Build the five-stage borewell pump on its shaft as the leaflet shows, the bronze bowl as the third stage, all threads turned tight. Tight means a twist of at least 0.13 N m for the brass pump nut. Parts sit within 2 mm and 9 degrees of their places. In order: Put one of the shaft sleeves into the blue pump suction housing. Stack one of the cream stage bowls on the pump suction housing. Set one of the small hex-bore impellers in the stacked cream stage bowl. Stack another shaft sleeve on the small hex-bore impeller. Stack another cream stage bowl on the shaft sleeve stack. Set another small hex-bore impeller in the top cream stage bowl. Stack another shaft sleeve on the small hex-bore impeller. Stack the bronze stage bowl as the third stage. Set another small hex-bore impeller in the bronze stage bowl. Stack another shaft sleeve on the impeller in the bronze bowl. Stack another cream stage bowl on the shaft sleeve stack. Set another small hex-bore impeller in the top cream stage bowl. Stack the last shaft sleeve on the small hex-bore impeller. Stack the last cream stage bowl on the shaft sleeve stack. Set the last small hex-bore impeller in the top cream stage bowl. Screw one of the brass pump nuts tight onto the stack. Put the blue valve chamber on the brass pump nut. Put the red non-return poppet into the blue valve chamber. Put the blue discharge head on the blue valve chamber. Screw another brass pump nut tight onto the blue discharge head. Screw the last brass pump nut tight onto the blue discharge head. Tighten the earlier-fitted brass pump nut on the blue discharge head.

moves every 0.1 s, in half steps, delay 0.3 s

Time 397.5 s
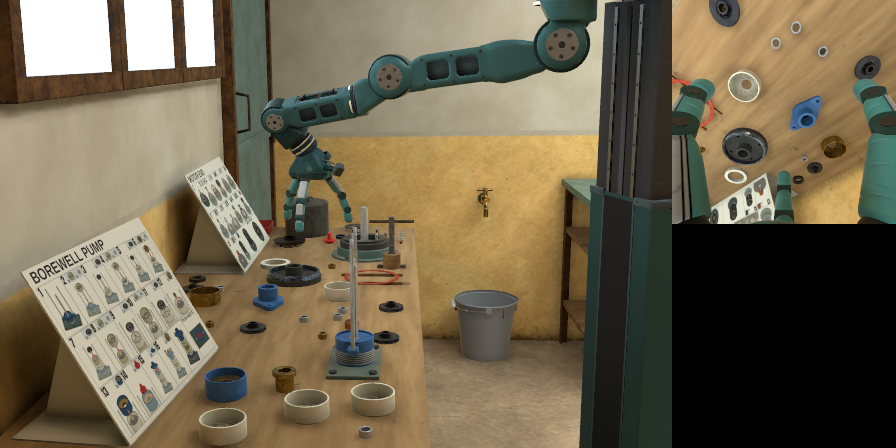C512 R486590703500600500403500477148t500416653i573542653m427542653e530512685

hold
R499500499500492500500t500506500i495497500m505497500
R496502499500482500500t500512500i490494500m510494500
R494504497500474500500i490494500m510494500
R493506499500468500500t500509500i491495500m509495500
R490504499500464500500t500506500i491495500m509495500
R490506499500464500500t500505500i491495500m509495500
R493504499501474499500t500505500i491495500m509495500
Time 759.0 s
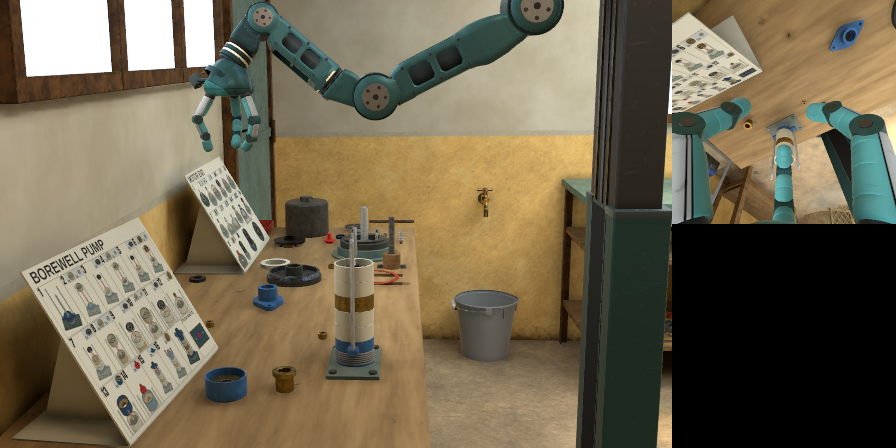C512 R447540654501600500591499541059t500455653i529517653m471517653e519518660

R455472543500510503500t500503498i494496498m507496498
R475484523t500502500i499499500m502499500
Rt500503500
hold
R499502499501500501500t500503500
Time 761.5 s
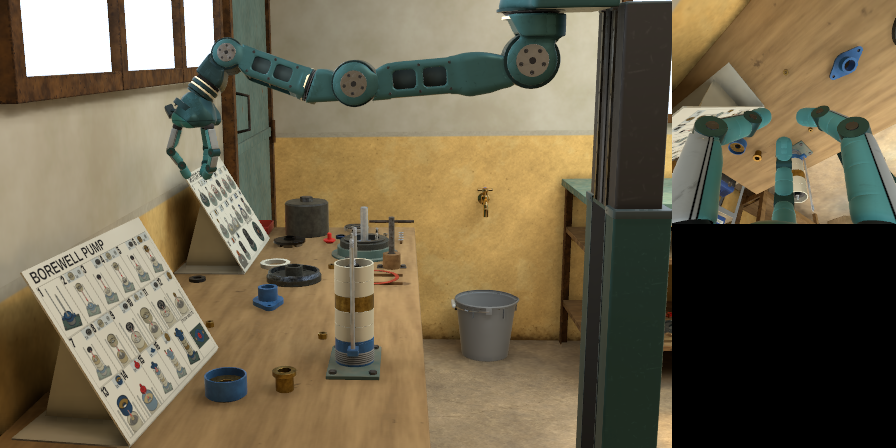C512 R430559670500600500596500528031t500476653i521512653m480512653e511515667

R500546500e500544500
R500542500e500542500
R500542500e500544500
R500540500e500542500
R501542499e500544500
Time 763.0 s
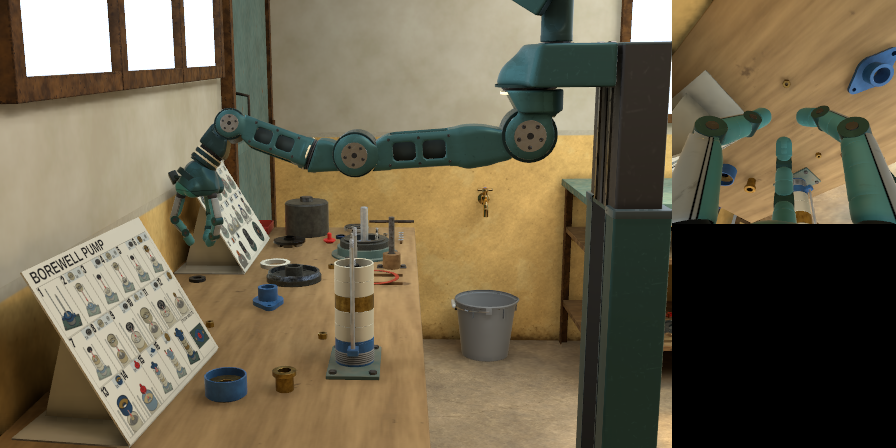C512 R430594670500600500596500528031t500476653i521512653m480512653e511550667

R500542500e500542500
R500540500e500542500
R500542500e500544500
R500544500e500544500
R500540500e500542500
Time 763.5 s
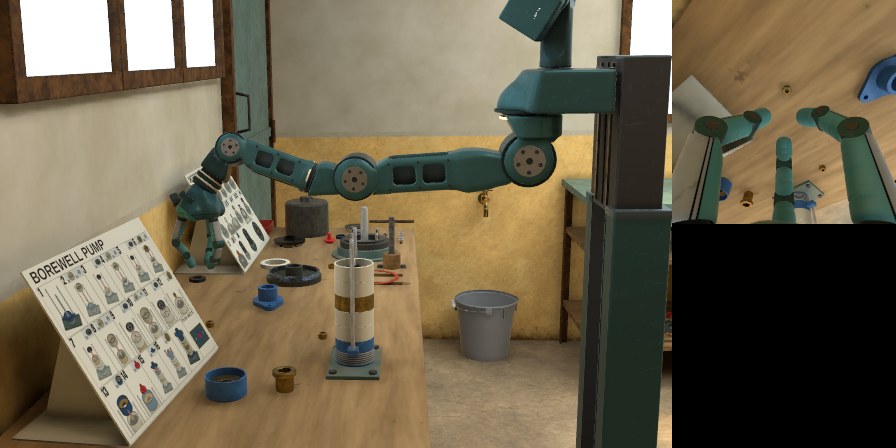C512 R429606670500600500596500528031t500476653i521512653m480512653e511562667

R500534500e500538500
R500528500e500532500
R501522501
R503514500e499516499
hold
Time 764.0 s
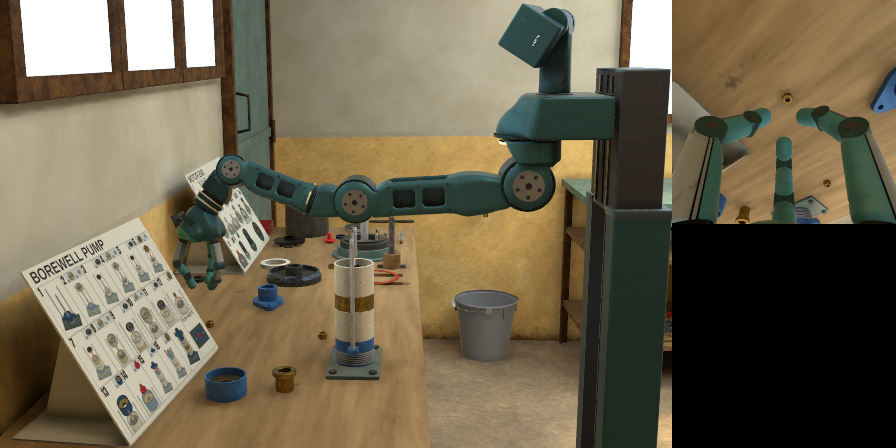C512 R429617670499600500596500528031t500476653i521512653m480512653e511574667

R500504500
hold
hold
R504530501500504500500
R507558501500506500500
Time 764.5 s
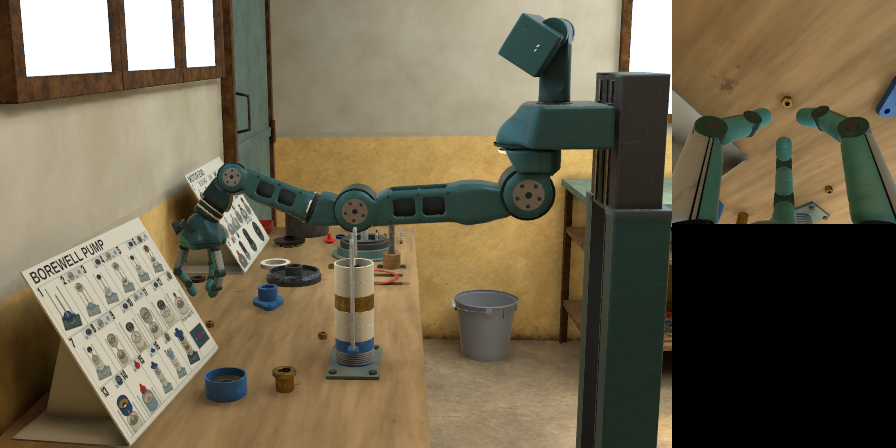C512 R430620670500600500596500528031t500476653i521512653m480512653e511578667

R507570501500506500500
R503562503500504500500
R503550503
R501534501
R500518500
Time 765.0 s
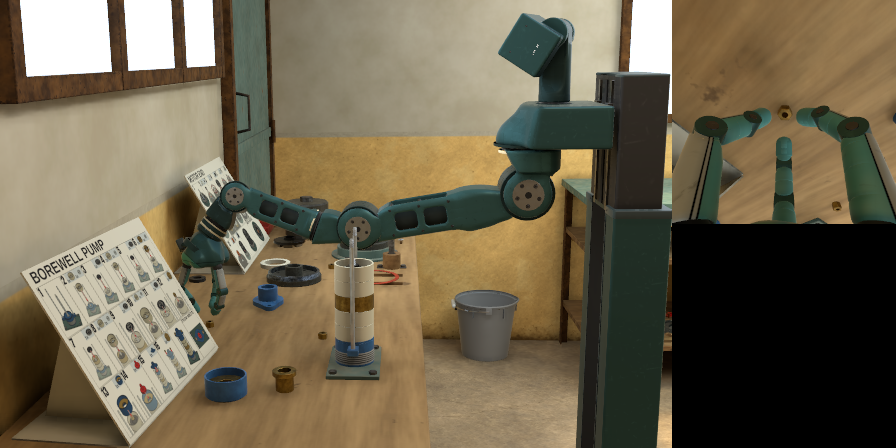C512 R431632670500600500597500525031t500476653i521512653m480512653e512587667

hold
hold
Rt500505500i496497500m505497500
hold
Rt500505500i495497500
R500502500t500505500i495497500m505497500
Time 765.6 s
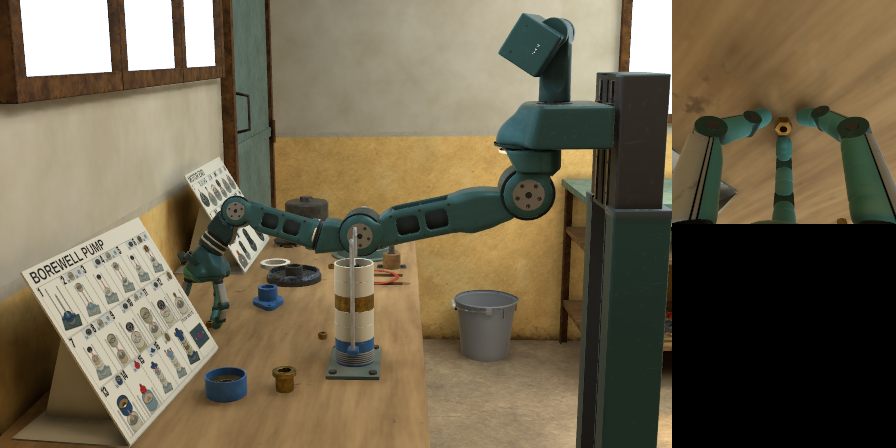C512 R431638671500600500597500524031t500476653i521512653m480512653e513590667

Rt500505500i495497500m505497500
Rt500505500i495497500m505497500
Rt500506500i495497500m505497500
Rt500503499i496498498m504498498
Rt500507496i491495494m509495494
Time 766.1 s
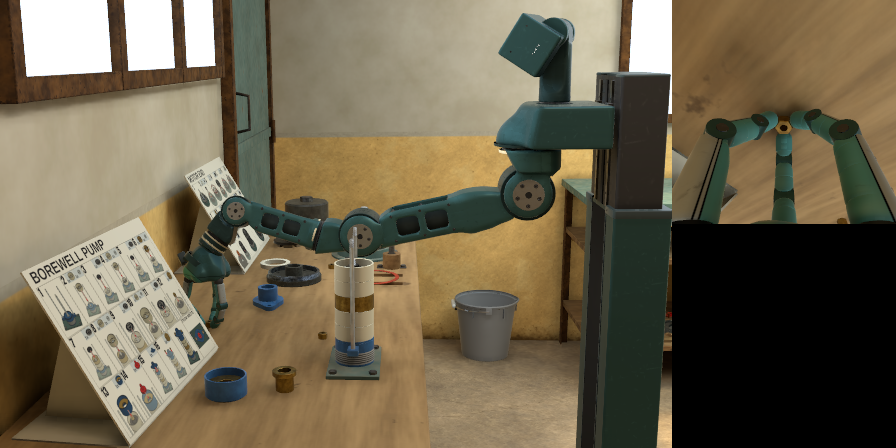C512 R431638670500600500597500524016t500484653i514508653m486508653e513591667

Rt500510494i486492491m514492491
Rt500511494m515492491
Rm514492492
hold
hold
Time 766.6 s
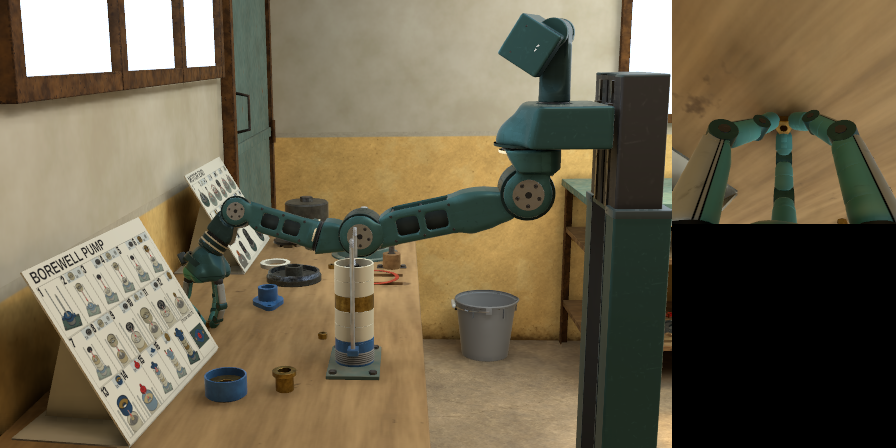C512 R431638670500600500597500524012t500485652i512507652m488507652e513591667

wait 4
R500490500
R500472500
R500466500
hold
hold
hold
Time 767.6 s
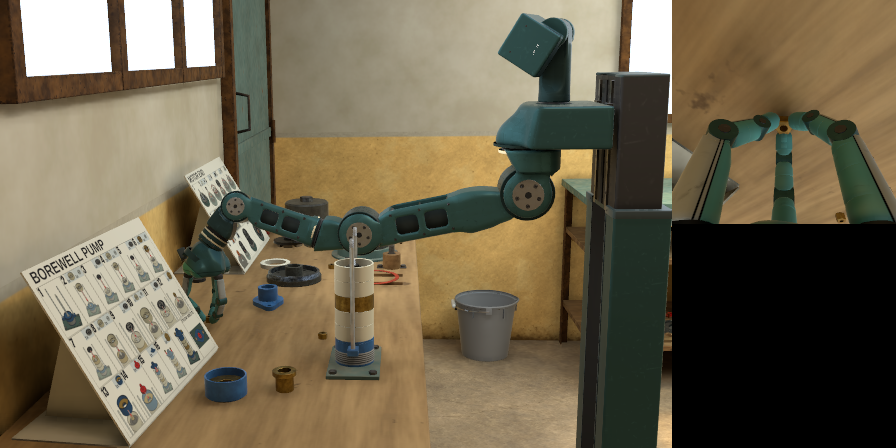C512 R431634670500600500597500524012t500486652i512507652m488507652e513590667

R500500500
R500498500
R500492500
R500486500e500490500
R500480500e500482500
R500474500e500474500
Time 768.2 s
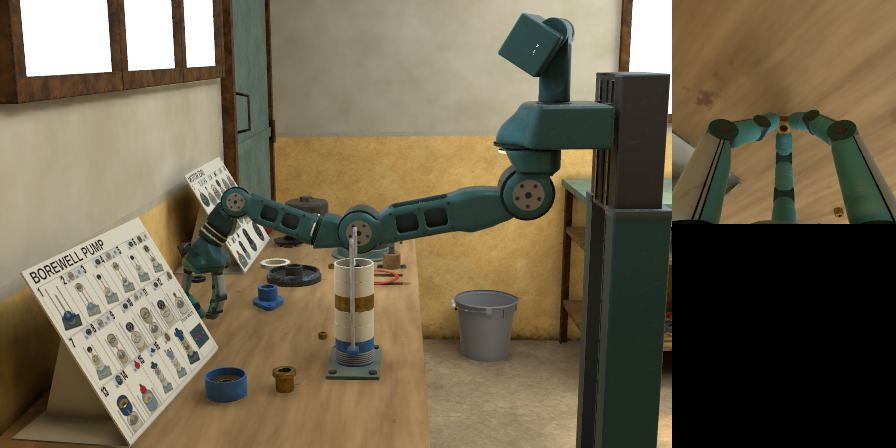C512 R431633670500600500597500524012t500486652i512507652m488507652e513589667

R500468500e500468500
R500462500e500464500
R500458500e500460500
R500452500e500456500
R500454500e500456500
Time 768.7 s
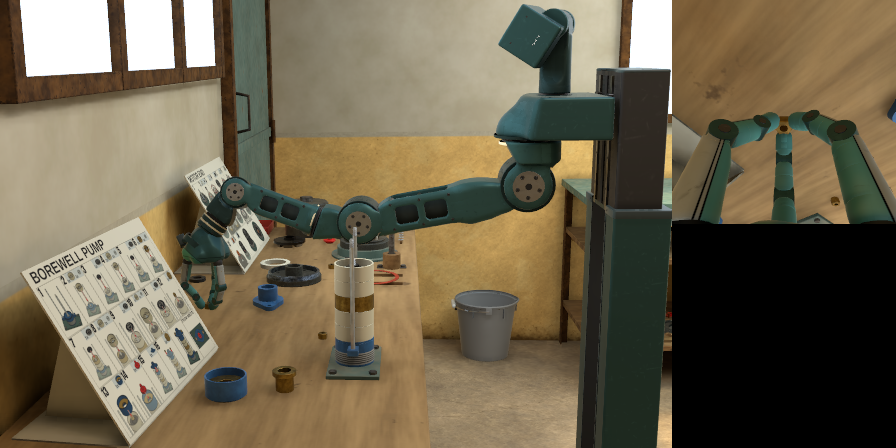C512 R431627670500600500597500524012t500486652i512507652m488507652e512583667

R500458500e500460500
R500464500e500464500
R500464500e500466500
R500468500e501468499
R500466500e500466500
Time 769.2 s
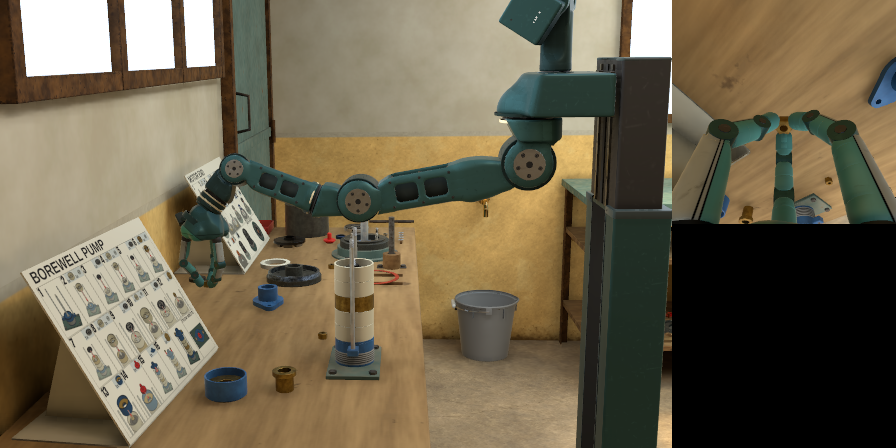C512 R431615670500600500597500524012t500486652i512507652m488507652e512572667

R500468500e500466500
R500466500e500466500
R500468500e501468499
R500468500e501468499
R501466499e501466499
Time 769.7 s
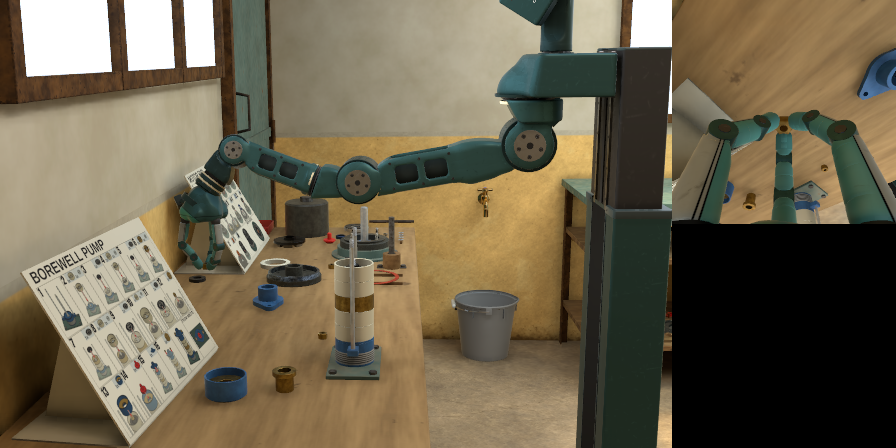C512 R431605670500600500597500524012t500486652i512507652m488507652e512562667

R500458500e500460500
R500462500e500462500
R501464501e500464500
R500464500e500462500
R500462500e500462500
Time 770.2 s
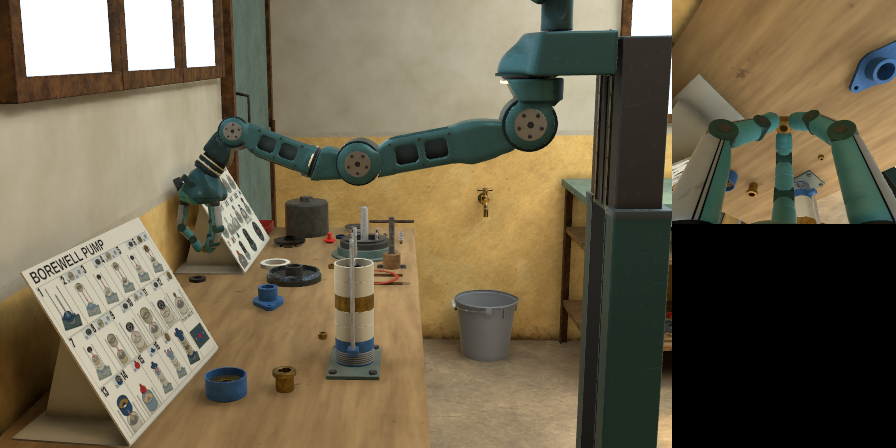C512 R431595670500600500597500524012t500486652i512507652m488507652e512552667

R500460500e500462500
R500464500e500464500
R500464500e500464500
R500466500e500466500
R500466500e500468500
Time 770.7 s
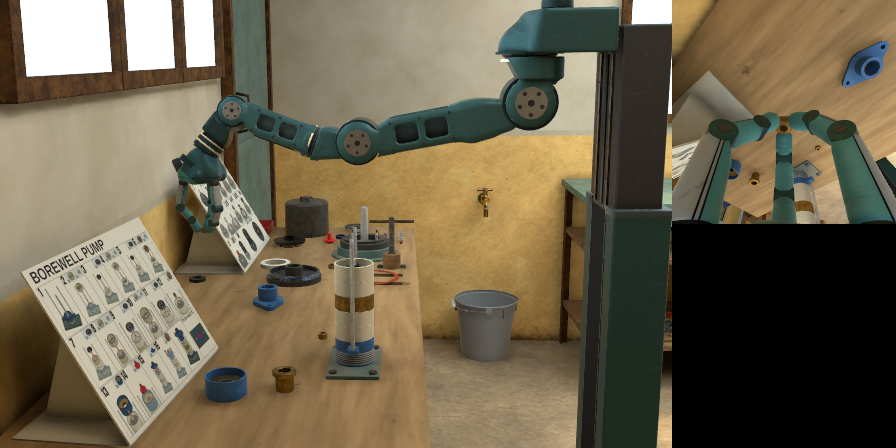C512 R431585670500600500597500524012t500486652i512507652m488507652e512542667

R500468500e501468499
R500466500e501466499
R501464499e500464500
R500462500e500462500
R500464500e500464500
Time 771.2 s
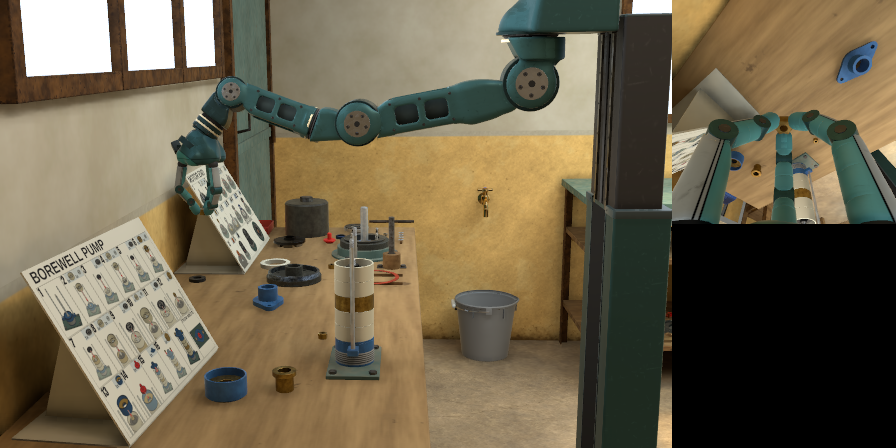C512 R431576670500600500597500524012t500486652i512507652m488507652e512533667

R500466500e500466500
R500466500e500466500
R500464500e500464500
R500464500e500464500
R500464500e500466500
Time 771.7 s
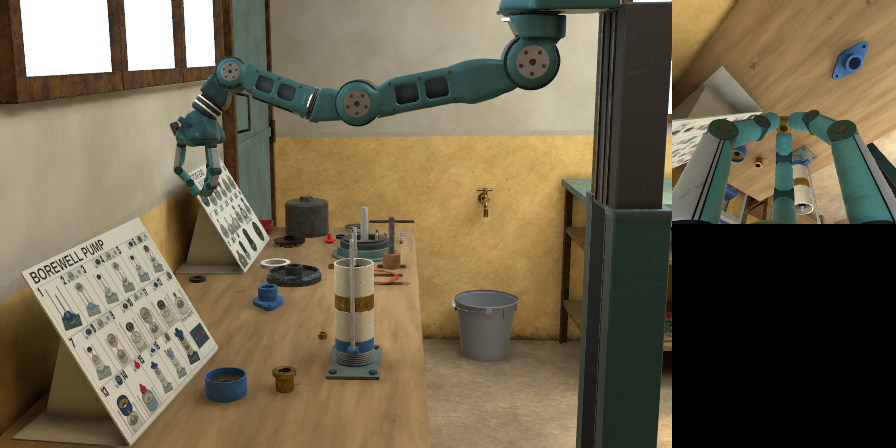C512 R431566670500600500597500524012t500486652i512507652m488507652e512523667

R501468501e500470500
R500466500e500468500
R500470500e500468500
R500468500e501468499
R501468499e501466499
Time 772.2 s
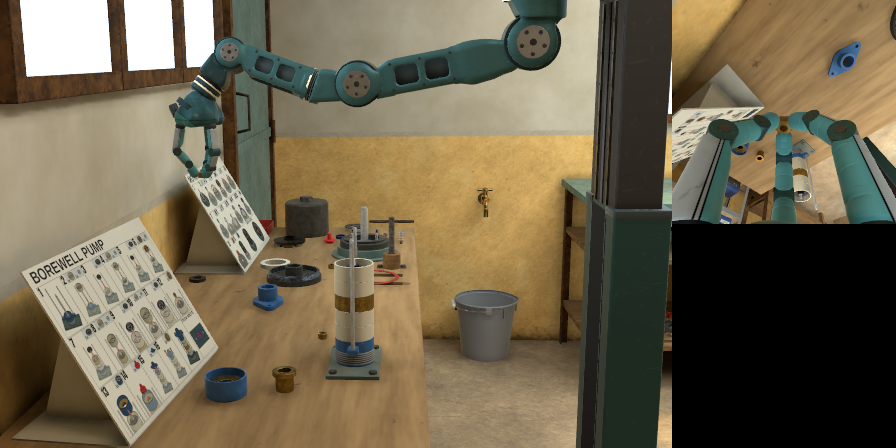C512 R431556670500600500597500524012t500486652i512507652m488507652e512514667

R500462500e500460500
R500460500e500460500
R500460500e500462500
R500464500e500464500
R500464500e500464500
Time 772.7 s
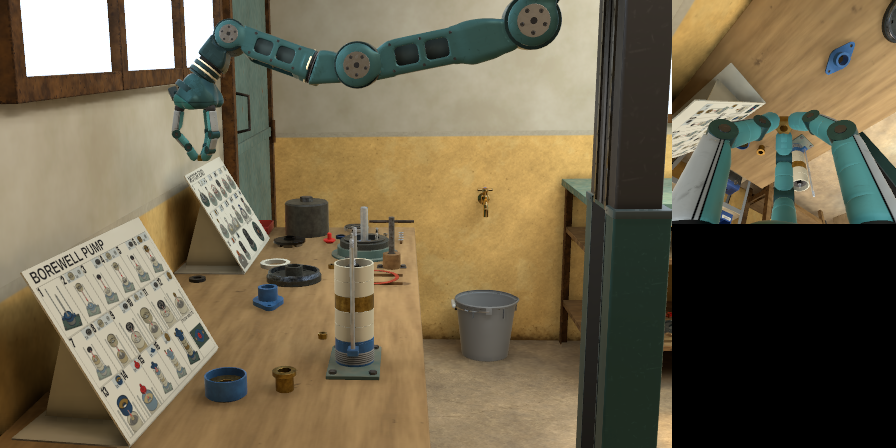C512 R431547670500600500597500524012t500486652i512507652m488507652e512504667

R500466500e500466500
R500472500e501470499
R500480500e501474499
R500486500e501482499
R500492500e501490499
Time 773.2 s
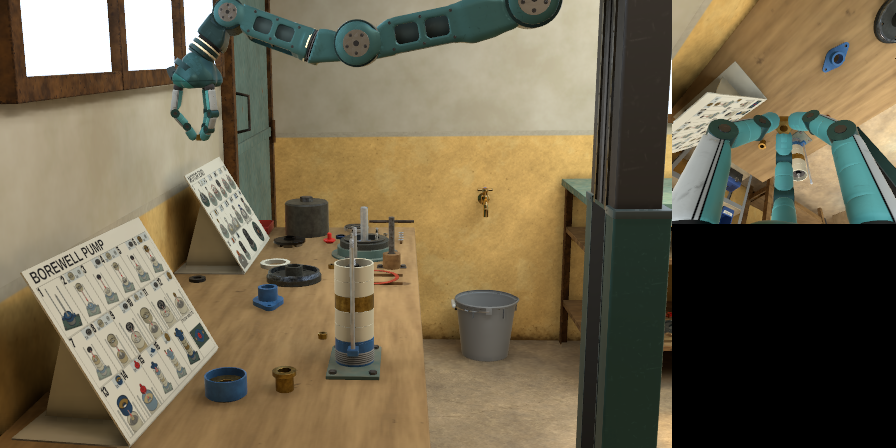C512 R431537670500600500597500524012t500486652i512507652m488507652e512494667

R500496500
hold
hold
R524508479500496500500
R548520454500490500500
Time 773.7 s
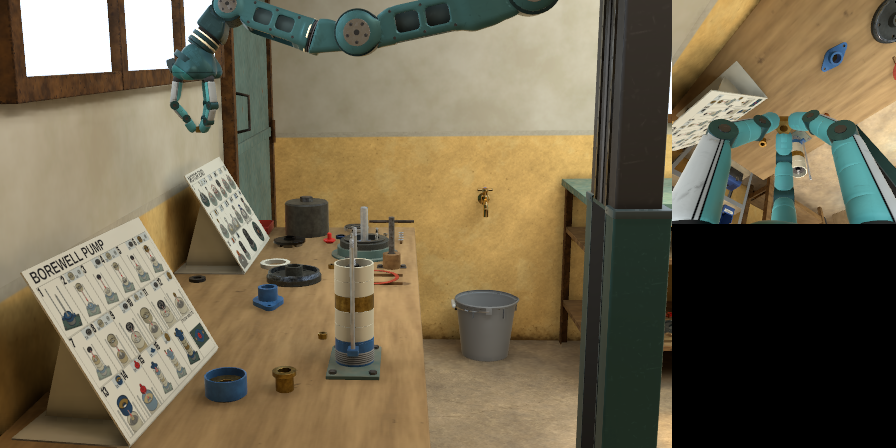C512 R431534670500600500597500524012t500486652i512507652m488507652e513490667

R563530439500486500500
R572530433500484500500
R577534430501482499500
R577534433500480497500
R579534434500480497500
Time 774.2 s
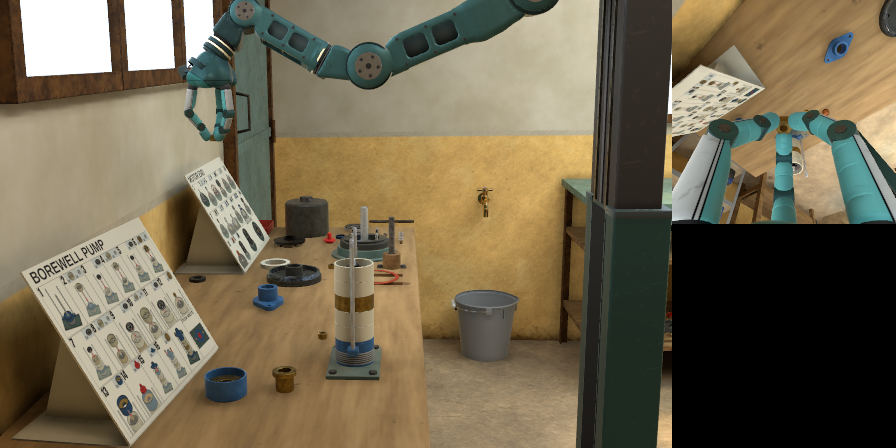C512 R441539661499600500595501532012t500486652i512507652m488507652e518506663

R577536436500480497500
R579536437499480499500
R582534437499478499500
R582534437500478497500
R582534440500478497500
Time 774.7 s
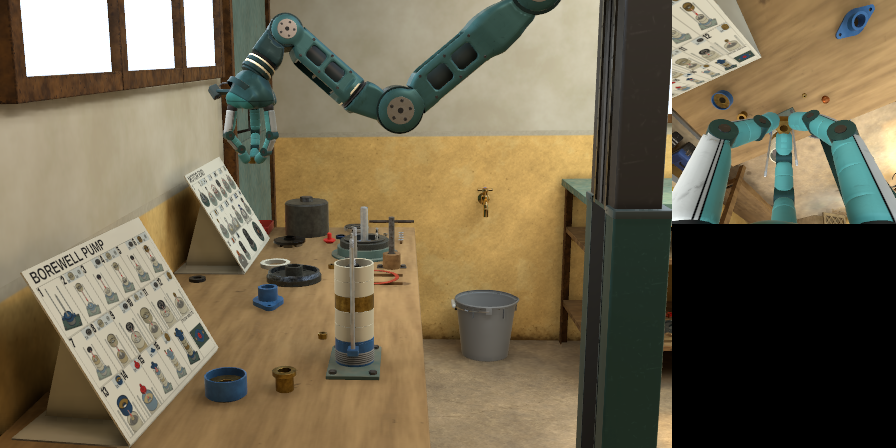C512 R462548643499600501587501549012t500486652i512507652m488507652e531527655

R580534441499476499500
R582534443499476499500
R583536444500476497500
R583536447501474499500
R580540450500472500500
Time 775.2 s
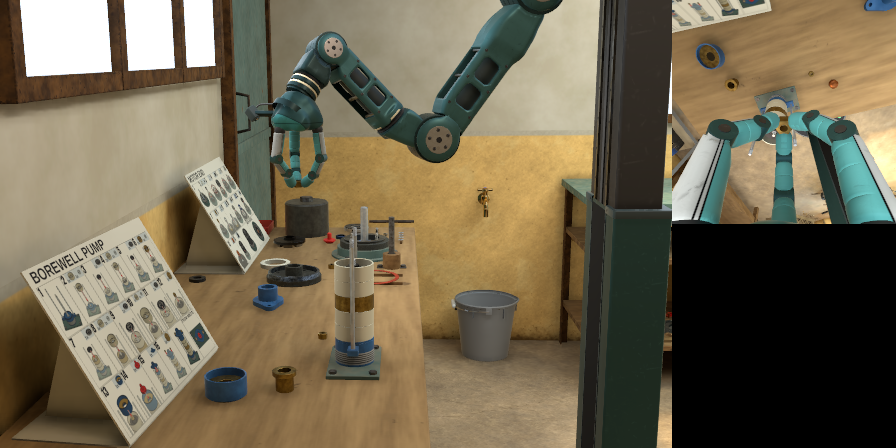C512 R485557626499600500575501566012t500486652i512507652m488507652e547540649

R573550454499474499500
R546570470499484499500
R521586487499492499500
R506580497
R500562500
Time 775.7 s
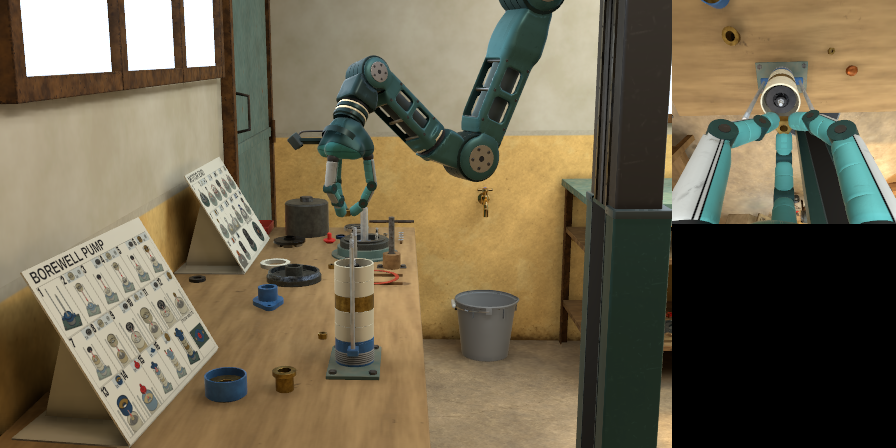C512 R506570613499600500557500582012t500486652i512507652m488507652e565549646

R499534501
hold
R500500500
hold
hold
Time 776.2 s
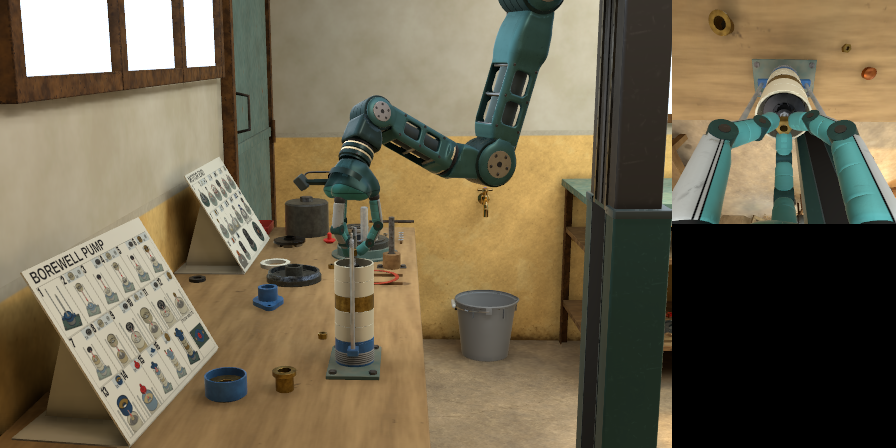C512 R507586612500600500555500583012t500486652i512507652m488507652e574553649

R501502501m513493493
R503504500
R503506500
R501508499
R500508500
R500508500
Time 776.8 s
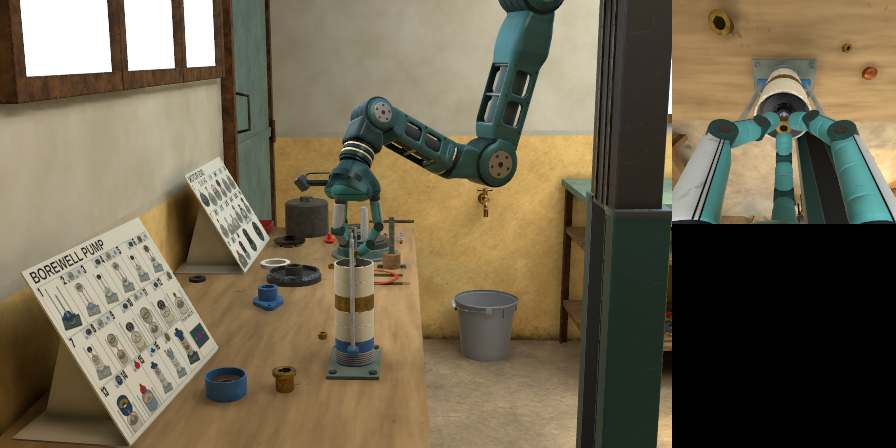C512 R508586612500600500555500583012t500486652i512507652m488507652e575553649

R500510500
R500508500
R500504500
hold
hold
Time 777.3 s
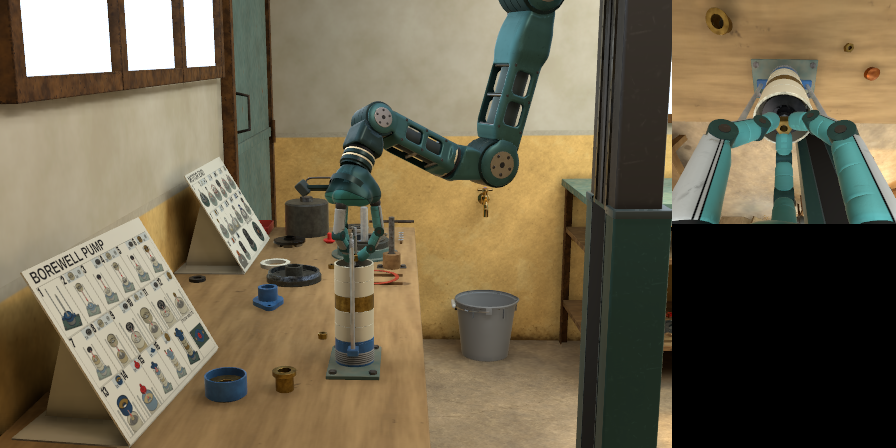C512 R508589612500600500555500583012t500486652i512507652m488507652e576553650

R500502500t500505498i493497497m507496497
Rt500499500i499500500m501500500
R500502500500500503500i501500500m499500500
R499502499501500507500t500498500i501501500m499501500
R497502500501500510500t500498500i502501500m498501500
R497498500501500510500t500497500i502501500m498501500
R496496501500500511500t500492500i507504500m492504499
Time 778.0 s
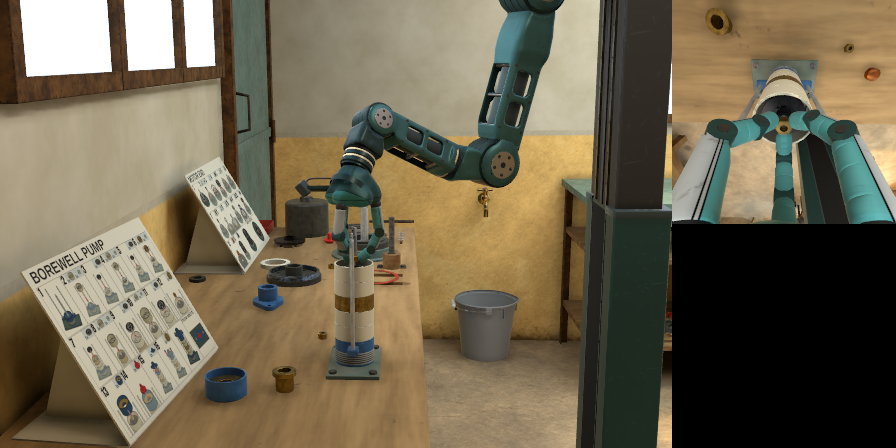C512 R508589612499600500555501583015t500484652i513508653m487508653e576553650

R493494501501500513500t500490500i510506500m489507499
R493494501501500513500t500491500m489507498
R490494499501500513500m494503500
R482496487500500508500m499500500
R472500478m502499501
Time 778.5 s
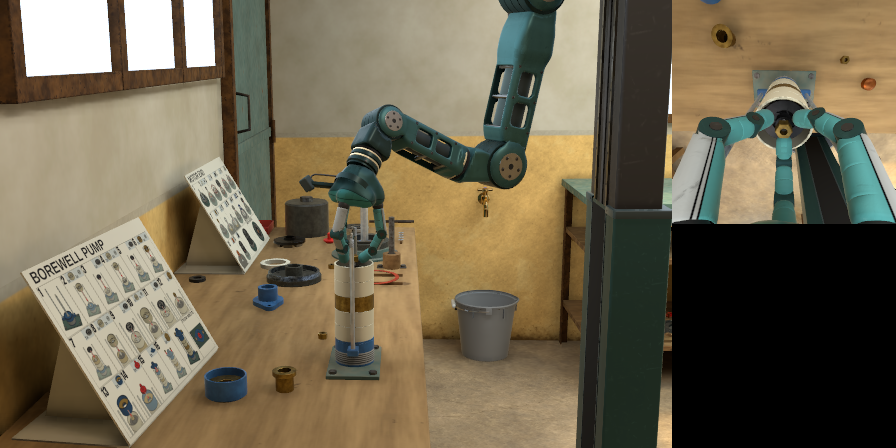C512 R506588612488599501555506583029t500477652i519511653m480512652e580554651

R470500479
R470500490m505497499
R479502507m504498499
R487500521m503498499
R500500531
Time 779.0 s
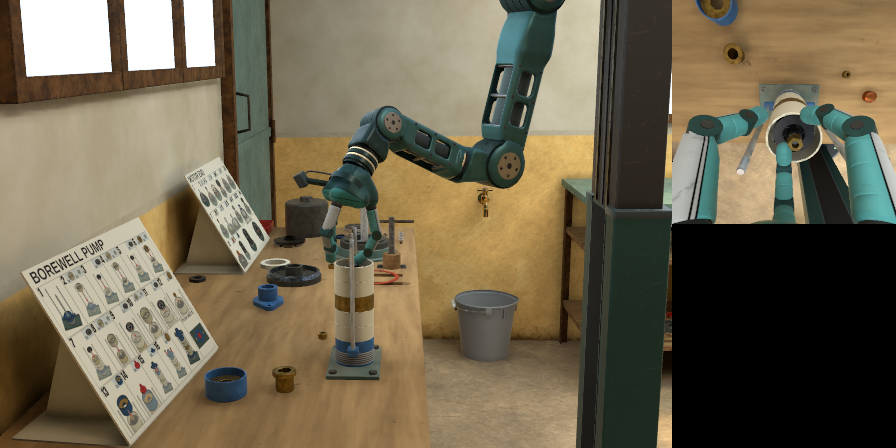C512 R501587609482598501555509583042t500472652i525514653m473516653e577553649

R513502538
R520506537m496502502
R521506530m493504503
R526504511m492505504
R524502493
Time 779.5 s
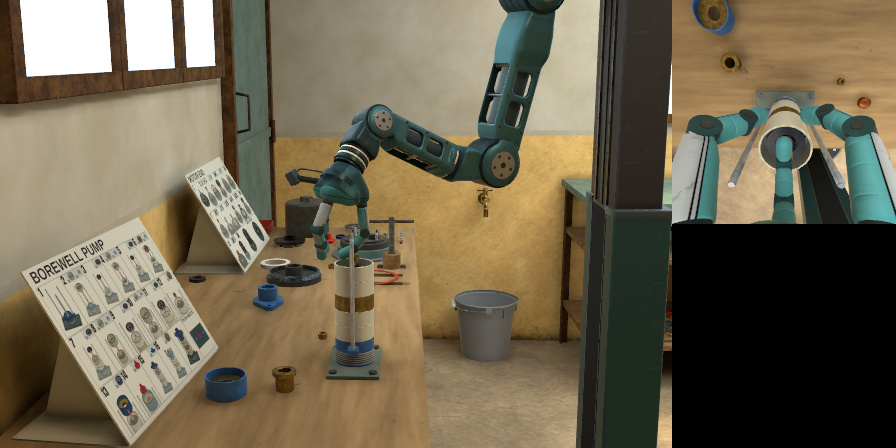C512 R498587613482598501555509583035t500472652i525514653m483510650e577553650

R513500479m498501500
R498500470m500500499
R490500468m501499499
R483500466m504498499
R474500475m506496498
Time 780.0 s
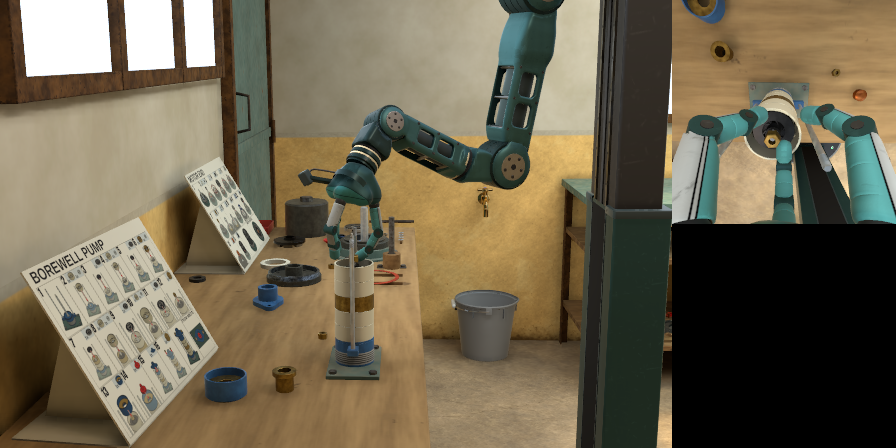C512 R504588615482598501555509583041t500472652i525514653m474515654e581554652

R472498486m508496498
R479500507m507496498
R489500523m502499500
R500500531m499501500
R510502538
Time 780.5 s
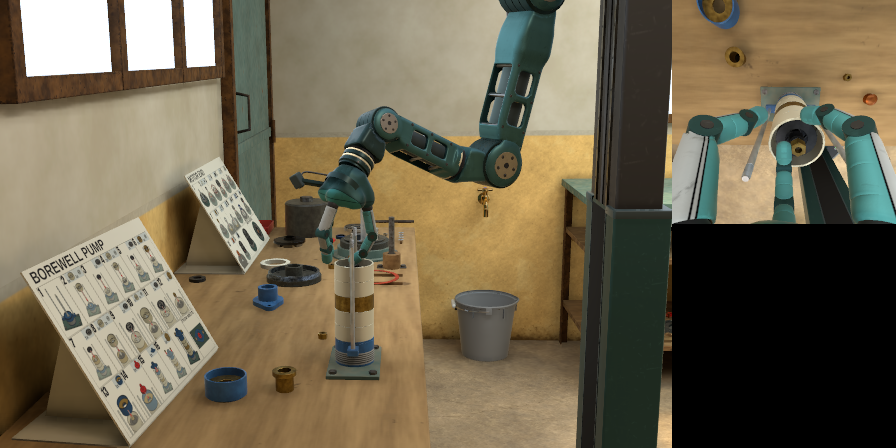C512 R499588608482598501555508583041t500472652i525514653m475514652e576553648

R519504535m494504502
R521506530m491505504
R526506511m490506504
R524502493
R513500479m499500500
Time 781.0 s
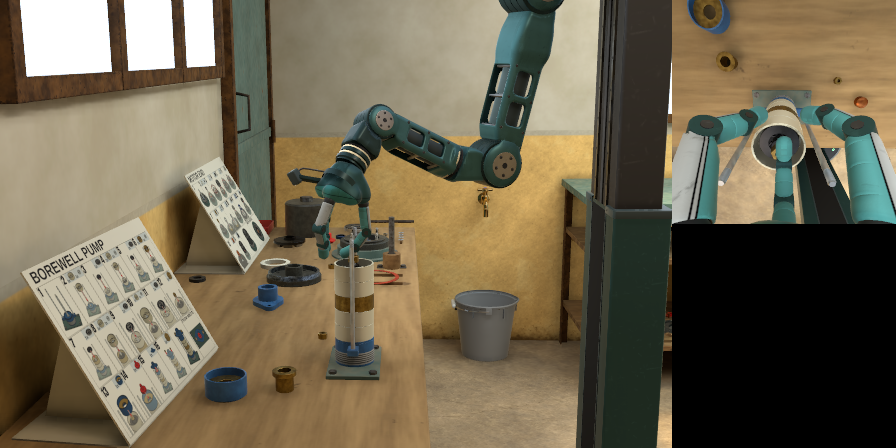C512 R499587615482598501555509583035t500472652i525514653m482510650e578553651

R497500472m502499499
R488500469
R484498468m505497499
R477500475m507496498
R472500486m508495498
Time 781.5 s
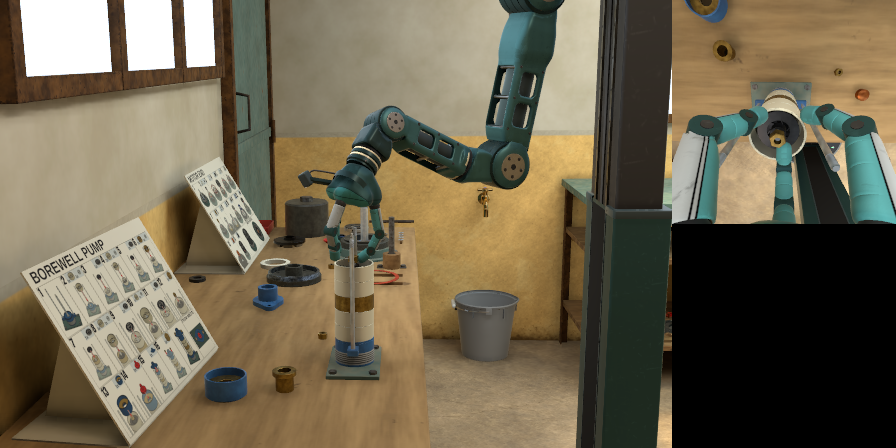C512 R504588613483598502555508583043t500472652i525514653m471516654e581554651

R477500506m508496498
R487498521m502499500
R500498531m499501500
R510502538m497502501
R520506537m494504502
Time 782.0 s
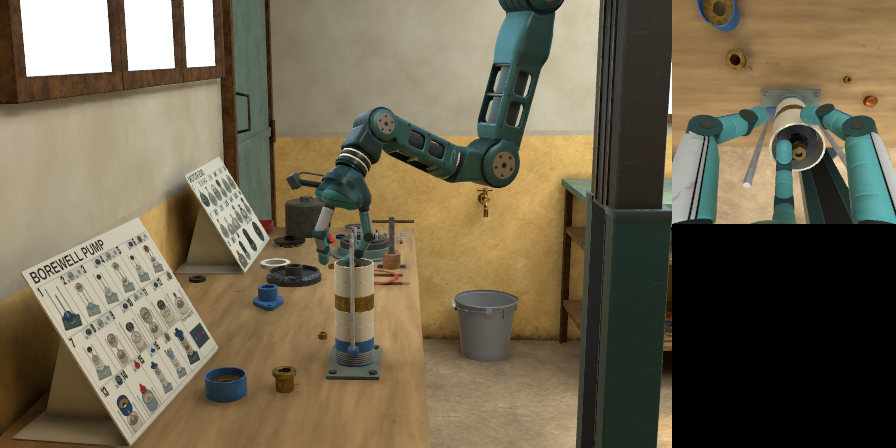C512 R498588609483598501555509583039t500472652i525514653m477513652e576553648

R521506530m491505503
R526506511m490506504
R525502494m495503502
R525500477m499500500
R521500470m502499499
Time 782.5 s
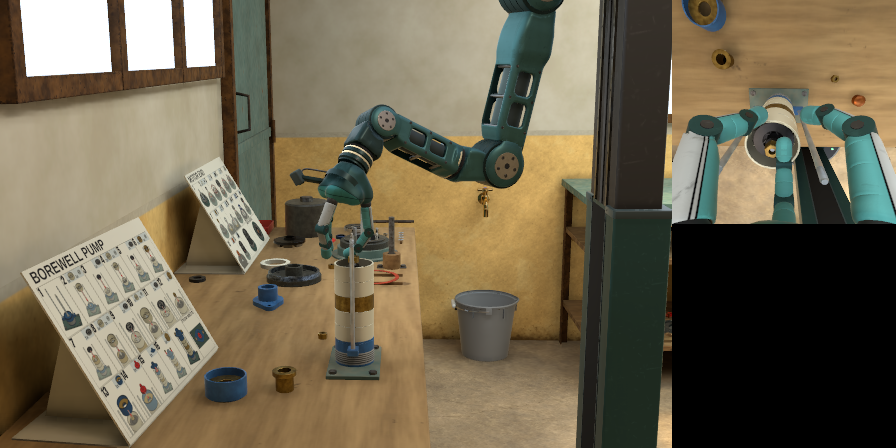C512 R501588617482598501555509583038t500472652i525514653m478513652e579554652

R514500480
hold
hold
hold
R489500500
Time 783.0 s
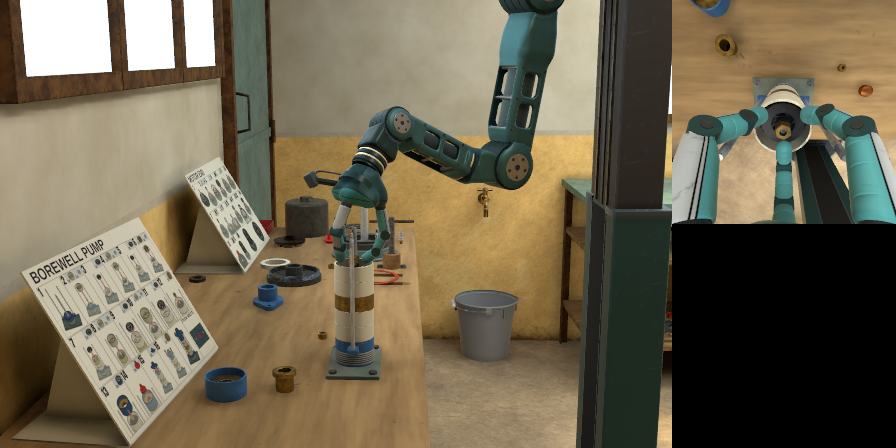C512 R506588612482598501555509583041t500472652i525514653m474515653e583555652

R479498499
R477498489
R477500478m502499500
R474500480m505497499
R472500489
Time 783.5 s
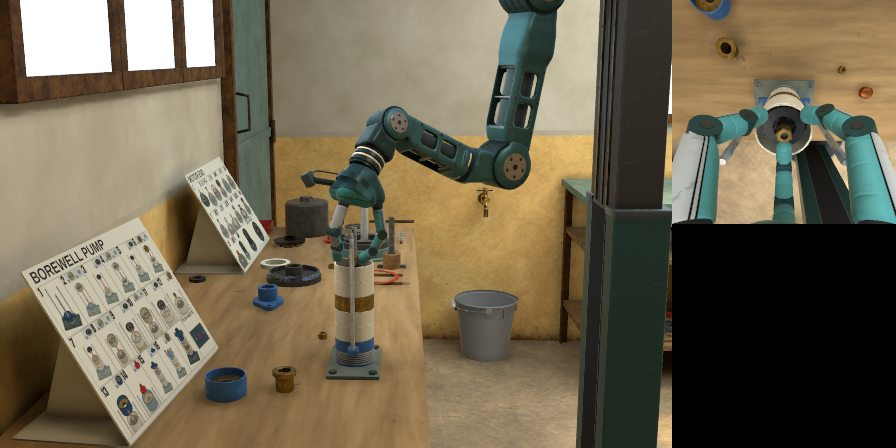C512 R504588612483598501555509583042t500472652i525514653m473515653e581554651

R477500506m507496498
R489500520m502499499
R502500530
R512502537m498501501
R520504537m495503502
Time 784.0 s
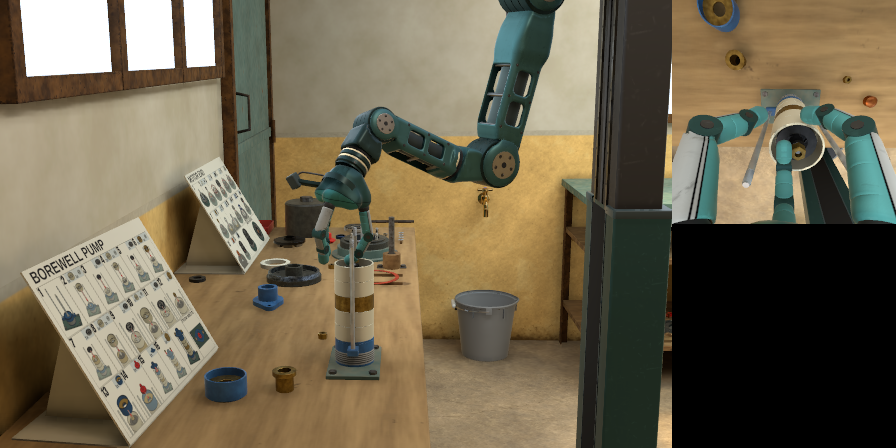C512 R498588609483598501555509583040t500472652i525514653m476514652e576553648

R521506530m492505504
R526506511m491505504
R524502493m495503502
R513500479m500500499
R497500469
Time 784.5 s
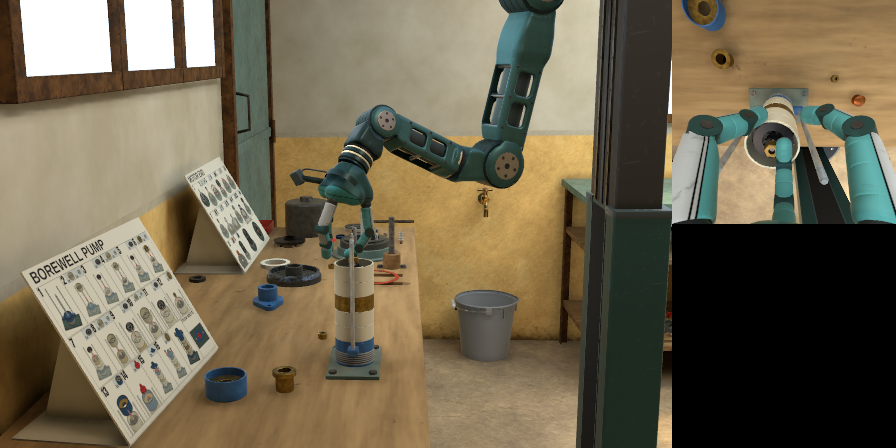C512 R500588617482598501555509583038t500472652i525514653m478513652e579554652

R490500468m502499499
R484498468m504498499
R476500476m507496499
R472500486m508495498
R477500506m508495498
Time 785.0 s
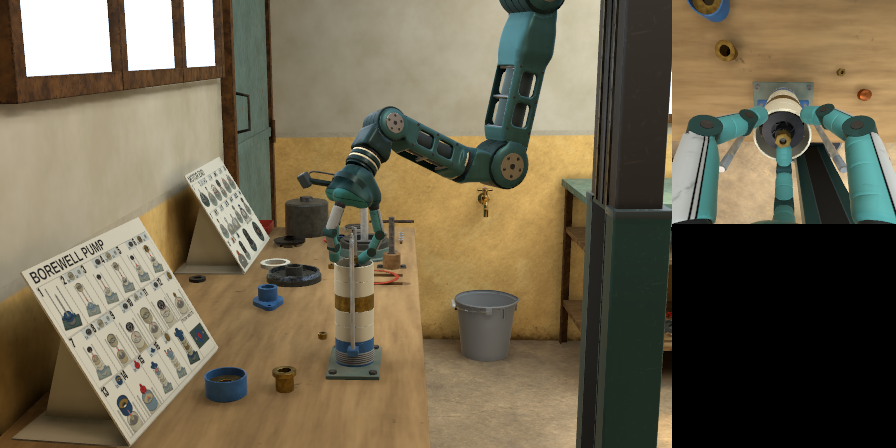C512 R503588612483598501554508583044t500472652i525514653m470517654e580554651

R487498521m502499499
R500498531m499501500
R512502537m496502501
R519506535m494504502
R521506530m491505504
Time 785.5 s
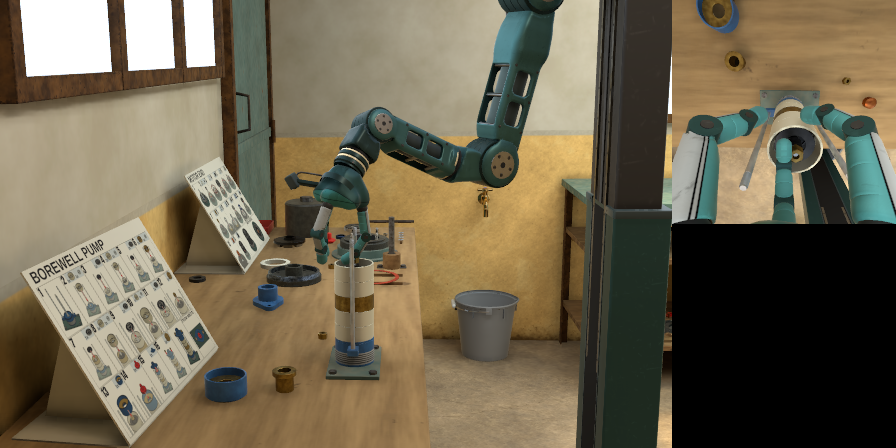C512 R498588610482598501555509583037t500472652i525514653m479512651e575553649

R526506511m490506504
R524502493m495503502
R513500479m500500499
R496498470m502499499
R488500469m503498499
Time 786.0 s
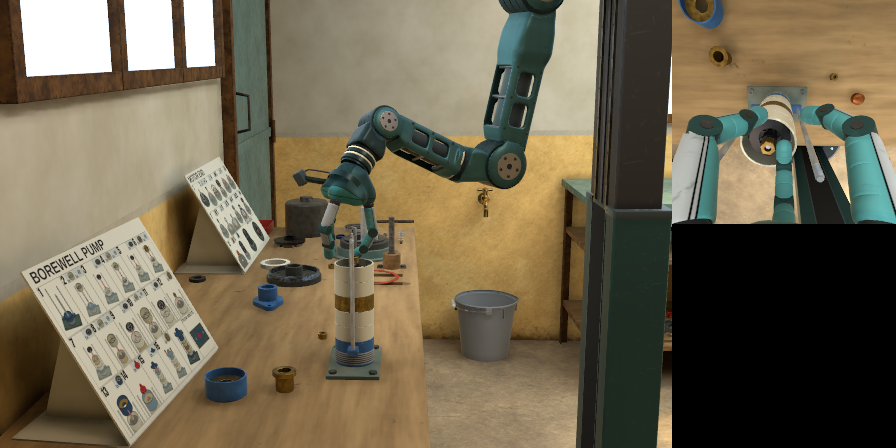C512 R502588617482598501555509583041t500472652i525514653m474515653e581554652

R484500468
R477500475m507496498
R472498486m508495498
R477500506m508495498
R487500521m502499500
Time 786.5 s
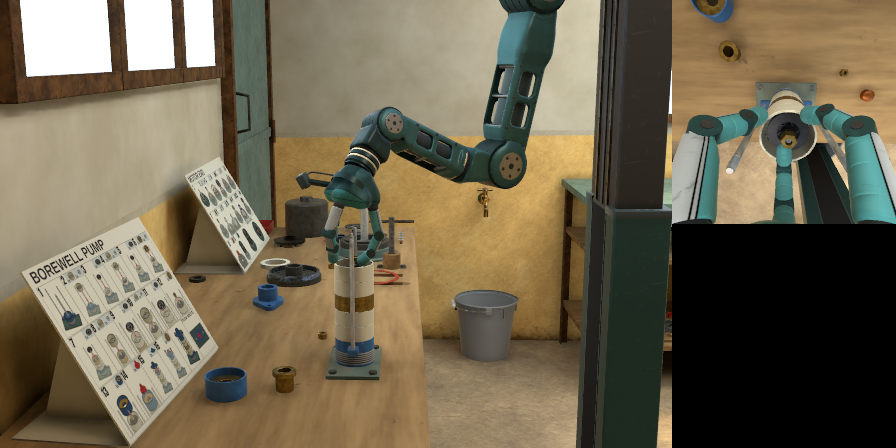C512 R503588611483599501555508583045t500472652i525514653m470517654e579554650

R500500531m499501500
R512500537m497502501
R520504537m494504502
R521506530m491505503
R524506513m490506504
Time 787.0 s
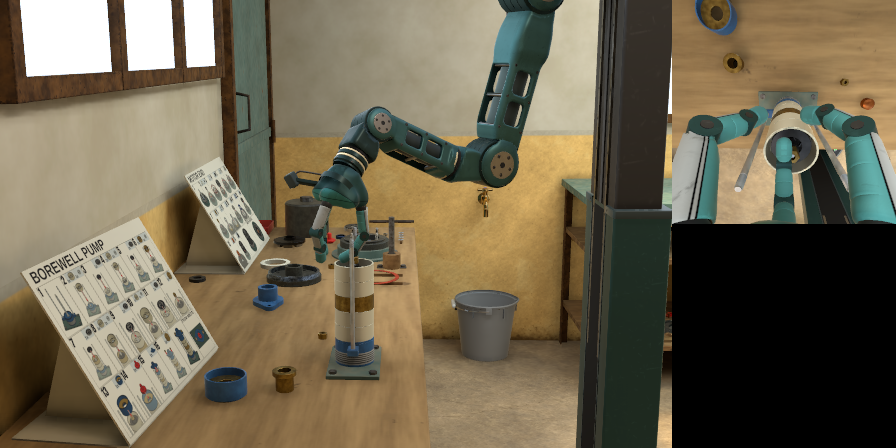C512 R498588611482598501555509583036t500472652i525514653m481511651e576553649

R523502494
R513500479m499500500
R498500470m502499499
R490500468m503498499
R484498468
